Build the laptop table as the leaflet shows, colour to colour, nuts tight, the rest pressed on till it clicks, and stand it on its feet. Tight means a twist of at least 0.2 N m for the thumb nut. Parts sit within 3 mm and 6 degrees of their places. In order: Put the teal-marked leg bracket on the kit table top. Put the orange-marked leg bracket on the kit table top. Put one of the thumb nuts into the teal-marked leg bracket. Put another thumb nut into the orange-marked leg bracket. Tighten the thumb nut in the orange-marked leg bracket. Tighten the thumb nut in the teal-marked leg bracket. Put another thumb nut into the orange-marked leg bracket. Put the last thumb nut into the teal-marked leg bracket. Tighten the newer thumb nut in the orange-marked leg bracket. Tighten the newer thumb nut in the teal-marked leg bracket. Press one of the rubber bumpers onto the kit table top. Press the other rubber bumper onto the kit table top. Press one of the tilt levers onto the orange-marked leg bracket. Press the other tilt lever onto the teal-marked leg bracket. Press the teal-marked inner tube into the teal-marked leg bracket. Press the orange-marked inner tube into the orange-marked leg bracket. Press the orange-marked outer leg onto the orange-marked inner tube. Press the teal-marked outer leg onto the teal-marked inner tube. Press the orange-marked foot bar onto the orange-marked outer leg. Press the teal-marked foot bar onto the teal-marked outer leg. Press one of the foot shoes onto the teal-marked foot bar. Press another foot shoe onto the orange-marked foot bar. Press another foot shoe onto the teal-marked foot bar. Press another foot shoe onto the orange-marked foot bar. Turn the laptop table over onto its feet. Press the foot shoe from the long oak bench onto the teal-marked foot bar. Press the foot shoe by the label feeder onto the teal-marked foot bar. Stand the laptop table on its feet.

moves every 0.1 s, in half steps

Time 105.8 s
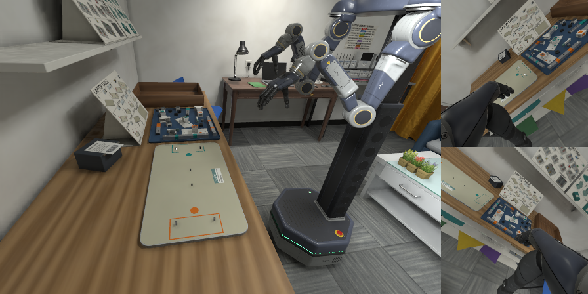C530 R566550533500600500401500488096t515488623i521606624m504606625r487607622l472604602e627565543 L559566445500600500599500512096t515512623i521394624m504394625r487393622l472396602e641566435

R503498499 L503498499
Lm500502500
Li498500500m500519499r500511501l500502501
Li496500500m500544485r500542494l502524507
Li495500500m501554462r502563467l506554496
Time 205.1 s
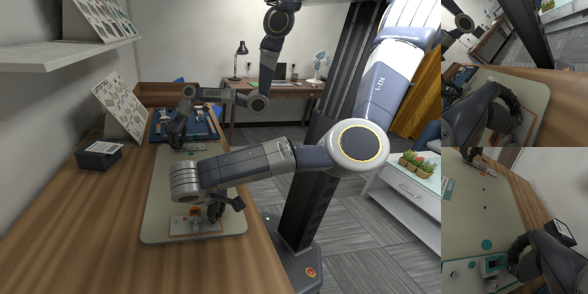C530 R460618444500600500447500415015t513530624i524558625m506563625r490543556l478542551e547568462 L503618347500600500454500411015t517468624i524440625m505436625r490457556l478458551e559544324

R502498501500548500500 L502496501499540502500
R502498501500548500500 L502496501500540500500
R502498501500548500500 L503496502500538500500
R502498501500544500500 L504496500500536500500e467480514
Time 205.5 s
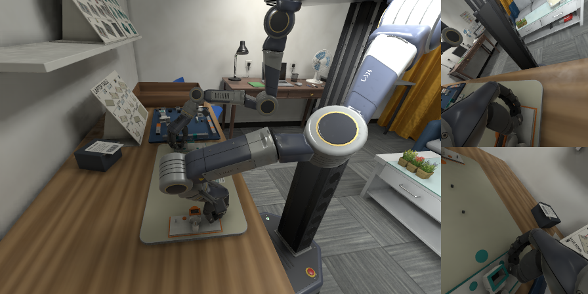C530 R460618444500600500423500436015t511530624i524558624m506563626r490543556l478542551e556568460 L502618347500600500433500426015t517468624i524440625m505436625r490457556l478458551e552540328

R503498502500528500500t509523492i498492497m499484492 L504496500498522499500
L503496499498508499500
Lt494479492
hold
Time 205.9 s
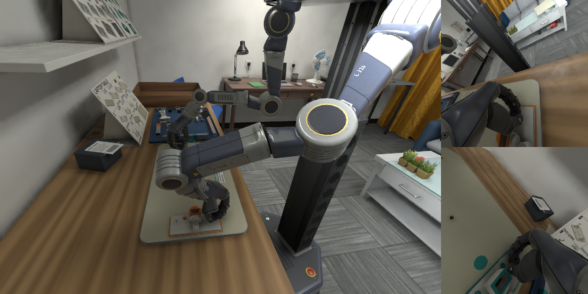C530 R460618444500600500414500450014t511531624i524557624m506564625r490543556l478542551e558568459 L502618348500600500424500435015t517468624i523440625m505436625r490457556l478458551e549538329

hold
Rt511523492m499483492 Lt496489497i499505499m501507498
Lt501500500i500501500m500501500
Lt500501500i500499500m500499500
Lt499502500i500498500m500497500
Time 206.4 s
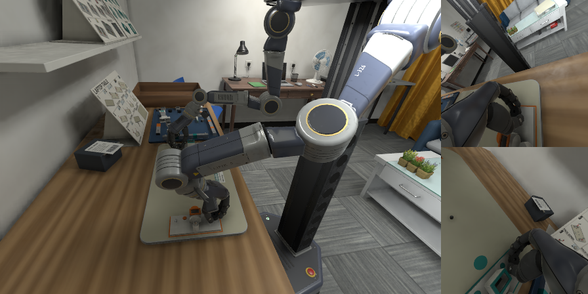C530 R460618444500600500414500450014t513531624i524557624m507564625r490543556l478542551e558568459 L502618348500600500424500435017t518469624i524439625m505435626r490457556l478458551e549538329

Lt499503499i500496499m500496499
Lt499507500i500492500m500494499r500501502l500501501
Lt498507500m501494499r500500504l500501504
Li500495500m501498500r500501504l500501503
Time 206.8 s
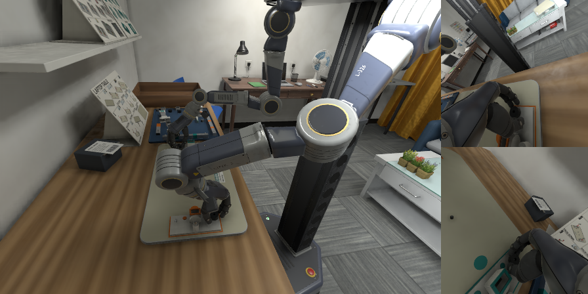C530 R460618444500600500414500450014t513531624i524557624m507564625r490543556l478542551e558568459 L503618347500600500423500436031t517475624i524431625m505428625r490457558l478459553e549538329

R502498501500502500500 Li500498500r500503504l501501505
Rt509523492i498493498m499482492 Lr500503504
L503496504500478500500r500501505l501501504
L502490505500438500500
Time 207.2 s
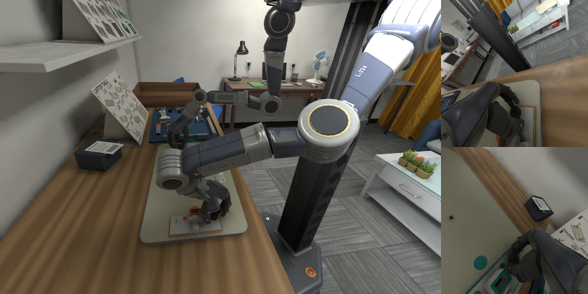C530 R460618444500600500413500450014t514530624i524557625m508563625r490543556l478542551e558568459 L503617348500600500425500434034t516477624i524429625m506429625r490460563l479460557e550539328

L501486503500410500500r500500502
L502484501500402500500r500500501e595544466
L503490502499402502500e602548481
Rt509523491i498494497m497482491 L503500502499402502500e605552504
